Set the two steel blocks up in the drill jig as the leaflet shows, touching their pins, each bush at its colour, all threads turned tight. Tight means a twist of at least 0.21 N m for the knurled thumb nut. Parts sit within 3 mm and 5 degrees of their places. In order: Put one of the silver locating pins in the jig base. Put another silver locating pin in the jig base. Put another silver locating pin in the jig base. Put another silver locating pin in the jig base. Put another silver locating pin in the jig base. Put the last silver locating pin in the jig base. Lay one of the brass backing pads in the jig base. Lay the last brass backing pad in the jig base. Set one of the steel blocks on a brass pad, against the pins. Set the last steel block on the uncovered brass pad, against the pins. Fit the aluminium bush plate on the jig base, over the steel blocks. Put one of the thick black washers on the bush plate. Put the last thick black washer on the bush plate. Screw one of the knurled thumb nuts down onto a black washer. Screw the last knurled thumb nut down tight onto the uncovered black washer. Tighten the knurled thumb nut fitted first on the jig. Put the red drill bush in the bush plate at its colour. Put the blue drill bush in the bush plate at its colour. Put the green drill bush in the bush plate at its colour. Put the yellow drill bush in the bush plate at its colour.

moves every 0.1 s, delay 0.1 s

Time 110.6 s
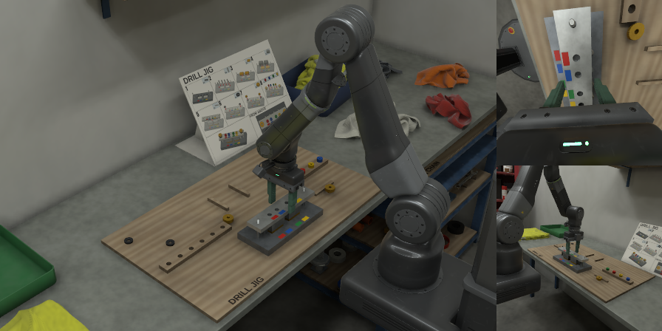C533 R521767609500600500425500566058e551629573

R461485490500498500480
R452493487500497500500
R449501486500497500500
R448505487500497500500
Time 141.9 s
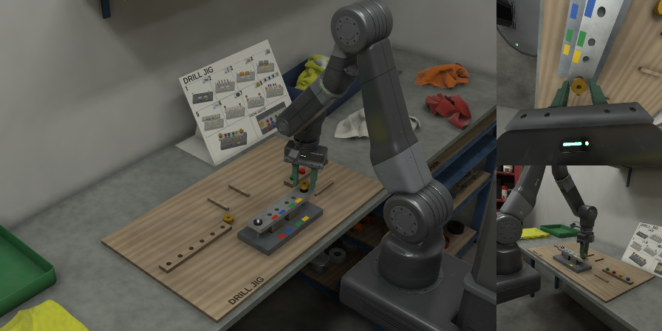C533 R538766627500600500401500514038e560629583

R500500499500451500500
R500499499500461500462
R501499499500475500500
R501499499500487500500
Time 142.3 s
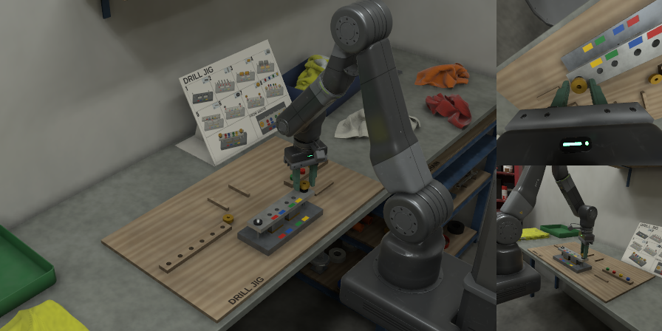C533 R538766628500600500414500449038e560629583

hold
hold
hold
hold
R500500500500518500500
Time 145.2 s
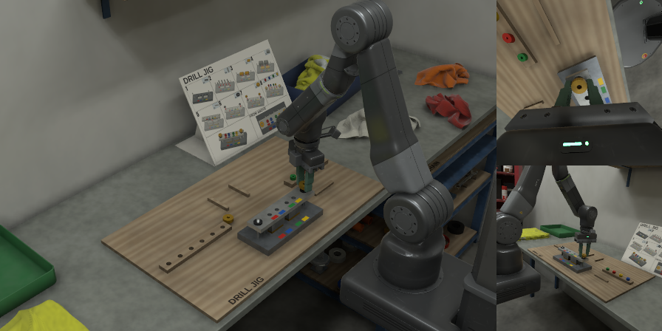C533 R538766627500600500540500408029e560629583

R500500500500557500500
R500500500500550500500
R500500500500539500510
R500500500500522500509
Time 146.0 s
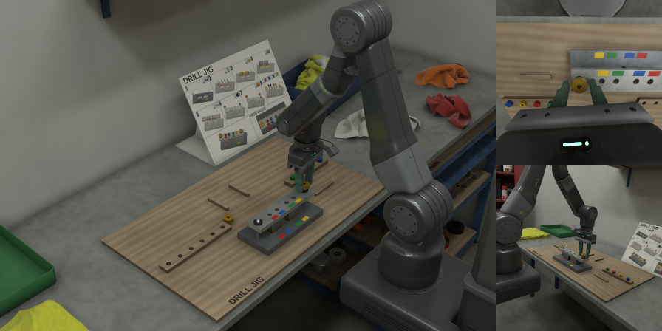C533 R538766628500600500441500419039e559629583

R501500499500464500500
R501500499500452500500
R501499499500445500500
R500499499500443500500
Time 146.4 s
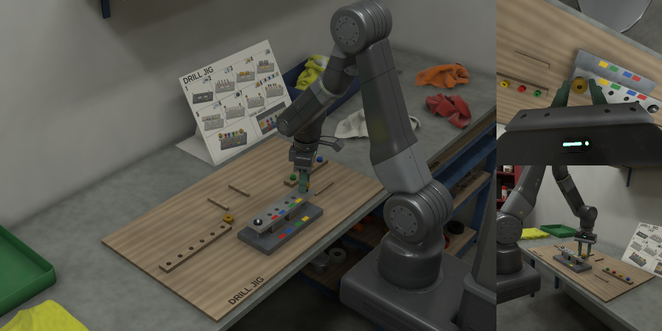C533 R538766628500600500496500400038e560629583

R500500499500442500500
R501500500500442500500
R501499500500442500500
R500499499500442500500
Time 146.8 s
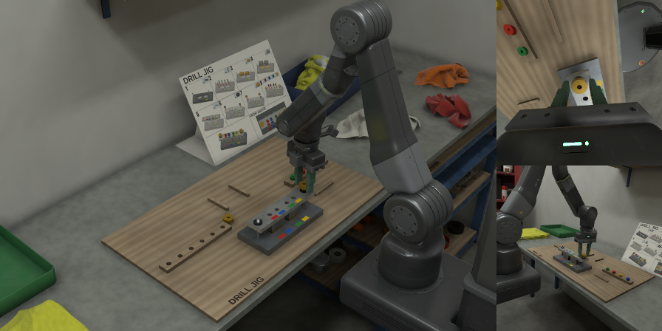C533 R538766628500600500567500426038e559629583

R500499499500443500500
R501500499500443500500
R501500500500442500500
R501500500500442500500
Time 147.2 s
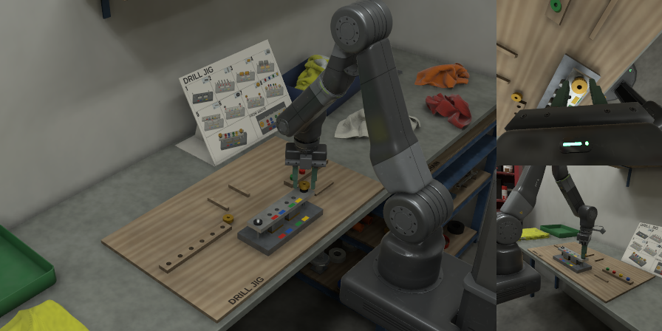C533 R538766627500600500600500503038e560629583

R500499499500442500500
R500499499500442500500
R500499499500442500500
R501500499500443500500
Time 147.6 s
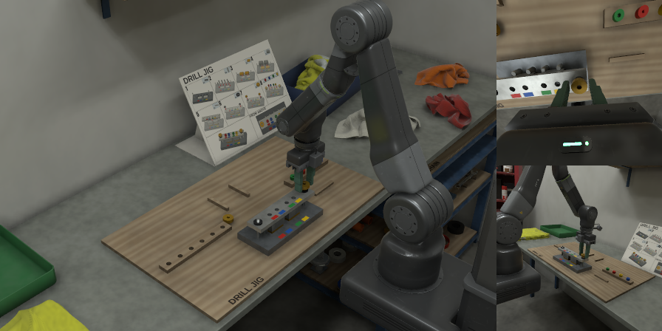C533 R538766628500600500552500586038e560629583

R501500499500443500500
R501499500500442500500
R501499500501442500500
R501500499501442500500
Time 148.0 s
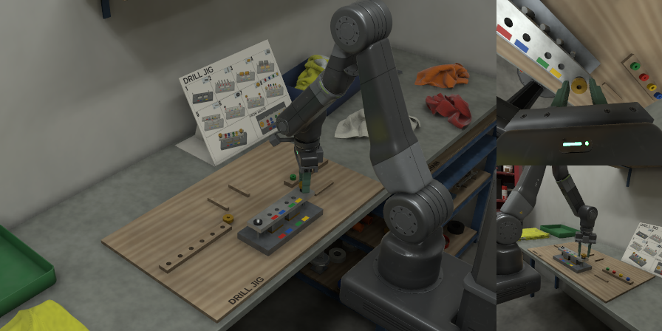C533 R538766628500600500467500594038e560629583

R500500499500442500500
R500499500500442500500
R500499500500442500500
R501499499500442500500
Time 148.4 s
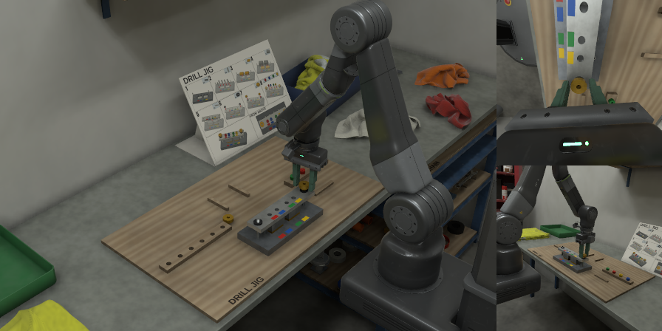C533 R538766628500600500406500535038e559629583

R501500499500444500500
R501500499500451500500
R500499499500461500462
R500499499500475500500
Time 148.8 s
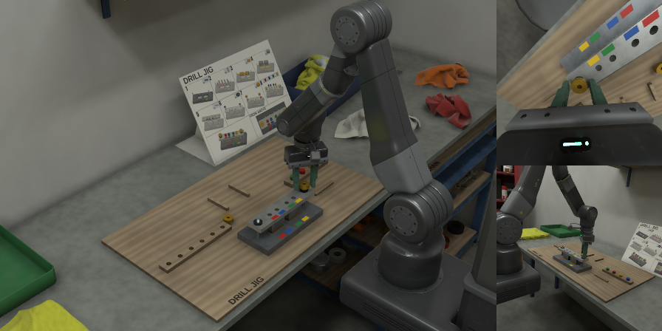C533 R538766628500600500406500465038e559629583

R501500499500487500500
R501500500
hold
hold
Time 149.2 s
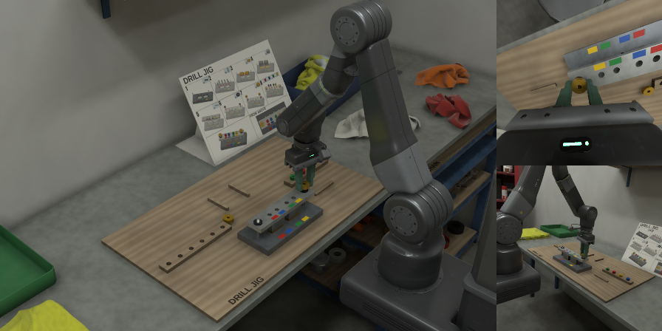C533 R538766627501600500418500443027e559629583

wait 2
R500499500500518501500
R500500500500538501500
R500500500500550500500
R500500500500556500500
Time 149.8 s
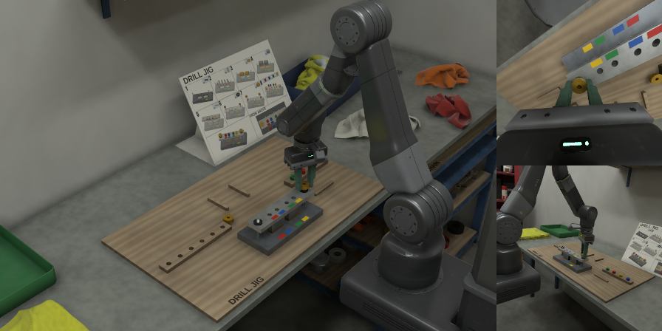C533 R538766627500600500403500477027e559629583

R500500500500558500500
R500499500500558500500
R500499500501558500500
R500499500501559500500
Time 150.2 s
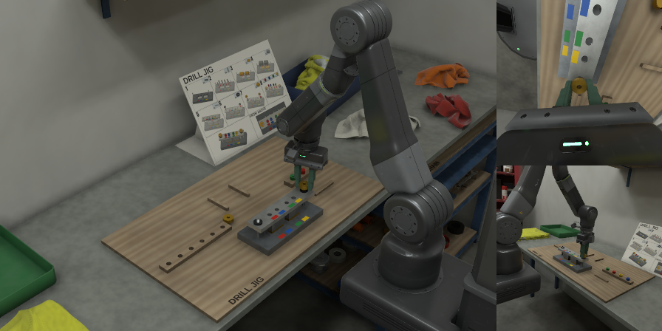C533 R538766627500600500414500550027e559629583

R500499500500559500500
R500499500500558500500
R500500500500558500500
R500500500500558500500
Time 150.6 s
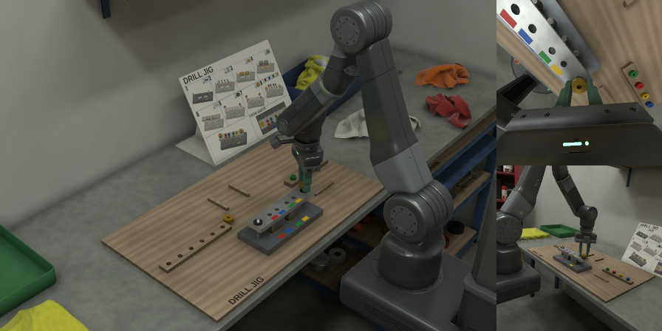C533 R538766627500600500485500599027e559629583

R500500500500558500500
R500500500500559500500
R500500500500559500500
R500500500500558500500
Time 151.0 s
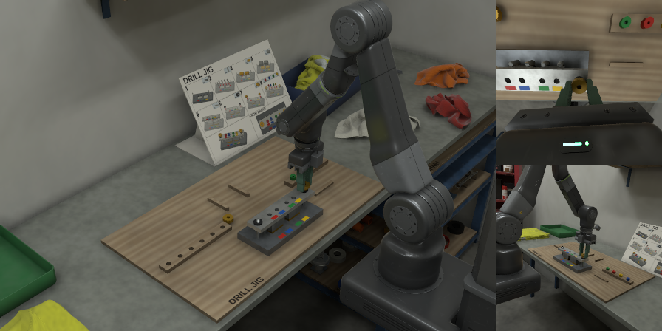C533 R538766627500600500567500574027e559629583

R500500500500558500500
R500500500500558500500
R500500500500558500500
R500500500500559500500
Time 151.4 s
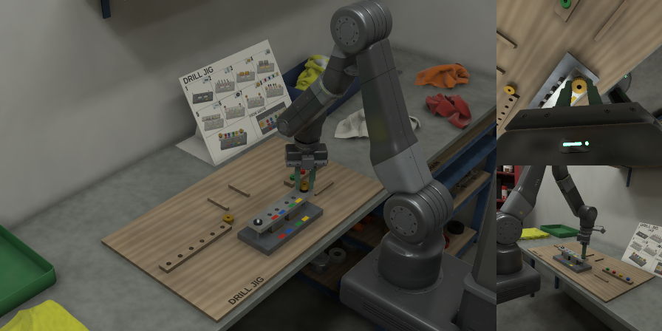C533 R538766627500600500600500495027e559629583

R500500500500559500500
R500499500500558500500
R501499500500558500500
R501499500500558500500
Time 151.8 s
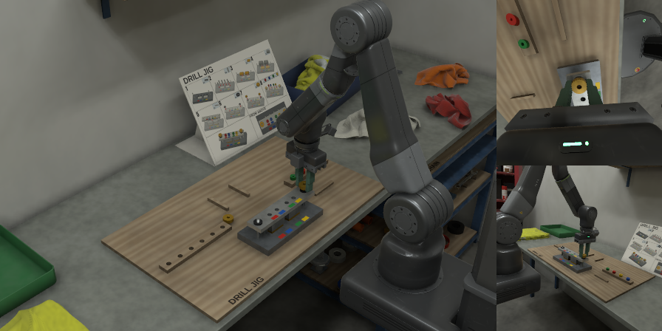C533 R538766627500600500559500419027e559629583

R501499500500559500500
R501499500500557500500
R500499500500550500500
R500499500500540500511
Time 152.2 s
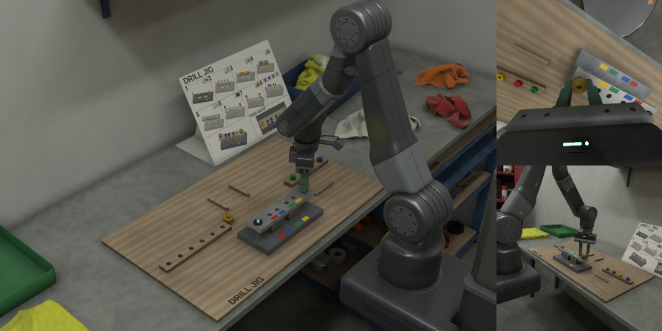C533 R538766627500600500467500406027e559629583

R500499500500522500500
R501499500500507500500
R501500499
R501500499500497500500
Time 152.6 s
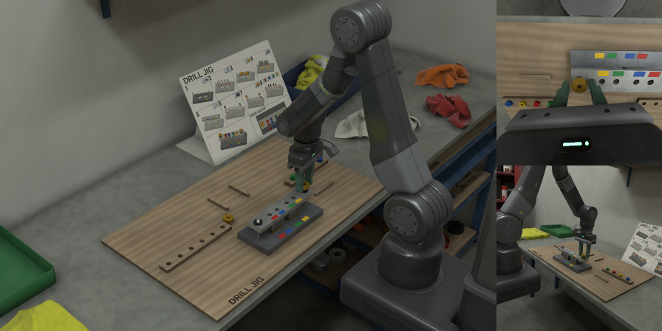C533 R538766628500600500441500419038e559629583

R500500499500482500500
R500499499500465500500
R501499499500452500500
R501500499500446500500
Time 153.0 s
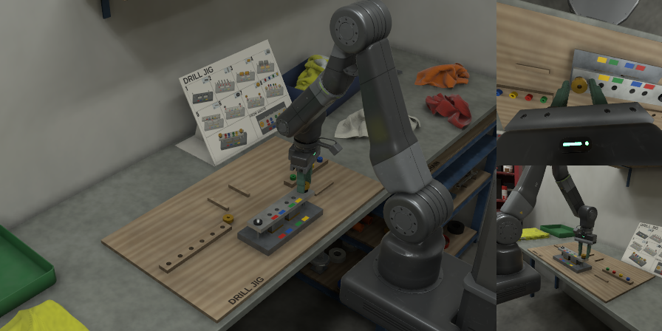C533 R538766628500600500465500406038e559629583

R501500499500444500500
R500499499500443500500
R500499500500443500500
R501500500500443500500
